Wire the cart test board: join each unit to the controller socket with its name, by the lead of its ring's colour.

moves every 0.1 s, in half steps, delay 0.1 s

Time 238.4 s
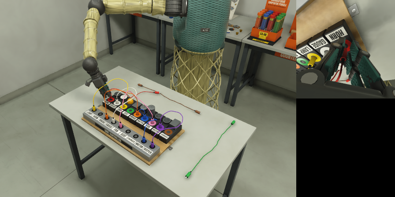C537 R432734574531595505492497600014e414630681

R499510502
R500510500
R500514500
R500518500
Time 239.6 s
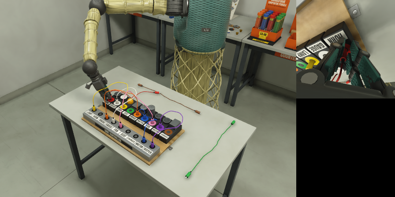C537 R432738574533594505492497600014e414630677

R498502504
hold
R499500502
hold
R499502502502500501516
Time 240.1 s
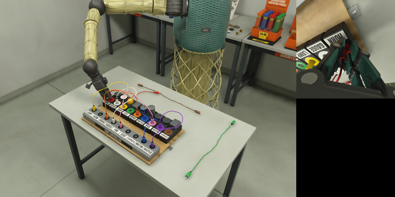C537 R433738574531595505492497600014e414630678

hold
R496496503500500500500
R500460500499500502500
R503420499498500504500
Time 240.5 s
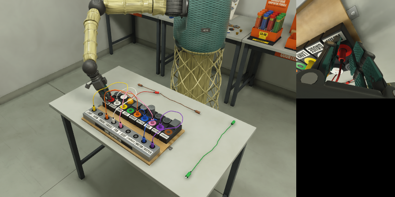C537 R432737574532595505492497600030e414630679

R506388501498500513500
R508376502497500523500
R512374499495500529500
R512382499495500529500
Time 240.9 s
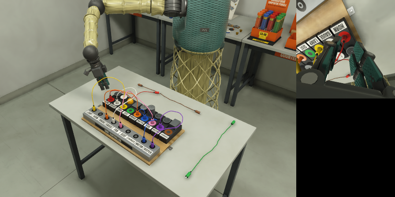C537 R431714574520598502493499600030e413632689

R512402499498500521500
R513424500499498515500
R512458499
R510486498501500503500
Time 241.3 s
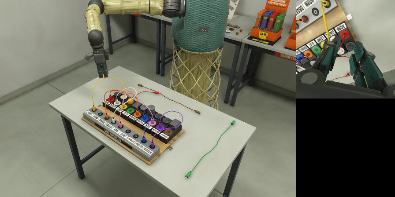C537 R432695574506600500492501600030e413633693

hold
hold
hold
R497502501
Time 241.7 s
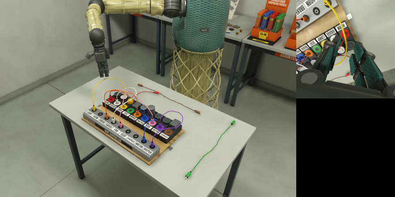C537 R433694574506600500492500600030e413632692

hold
R496502500
hold
hold
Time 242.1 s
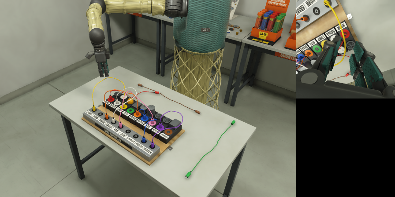C537 R433694574506600500492500600030e413632692

hold
hold
B500500495
B500500481
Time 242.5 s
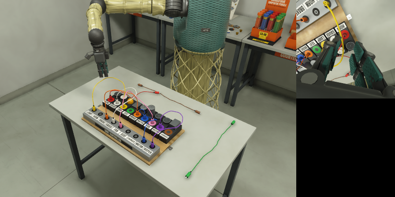C537 R432695574506600500492500600030e413633693

R503496504 B500500463
B500500450
R501498507 B500500444
B500500445
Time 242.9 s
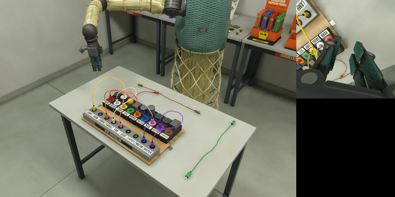C537 R418694595506600500504500600030e413633711

B500500455
B500500472
hold
R509496491
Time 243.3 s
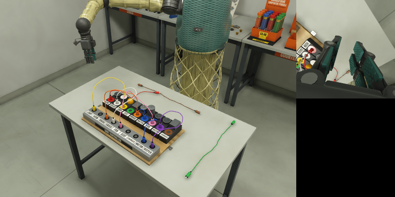C537 R405695617506600498516501599030e415633736

hold
hold
hold
hold
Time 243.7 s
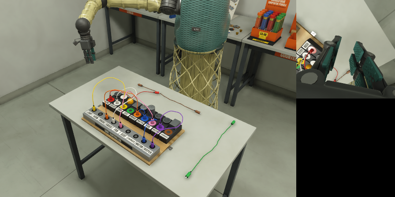C537 R405695616506600499516500599030e415632736

hold
hold
hold
hold
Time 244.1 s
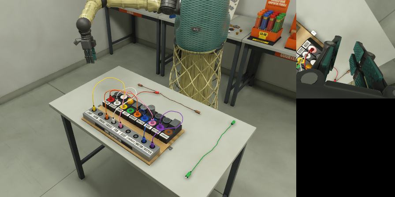C537 R406694616506600499515500599030e415632735

R502500501
R501502498
R501504494499498502500
R500504487496496503500
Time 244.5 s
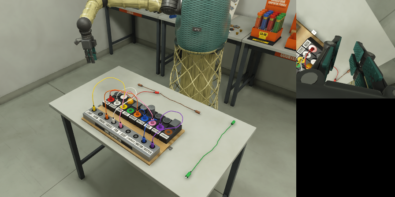C537 R407694616505600499515500599030e415632735

R502504479496494504500
R504504473495494506500
R505504467493492505500
R506504461492490507500
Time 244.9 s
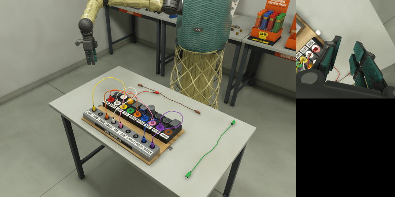C537 R408694610502600496511504599030e414630733

R509504455491490509500
R513504451489488508500e497468470
R515502447488484510500e498460463
R520498441488482512500e499460462
